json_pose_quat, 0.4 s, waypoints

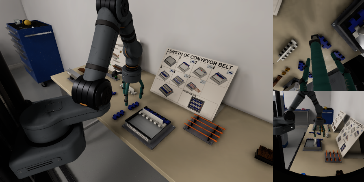R 435 247 50, -2 12 -99, 30 -95 -12, 102. Base. Camera 188 -461 589, 31 78 -55, 93 -38 -1
{"arm": {"position": [0.435, 0.247, 0.050], "rotation": [0.059, -0.987, -0.152, 0.001], "gripper": 0.102}, "base": [0.000, 0.000, 0.000]}

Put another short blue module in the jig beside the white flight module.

{"arm": {"position": [0.435, 0.248, 0.021]}}
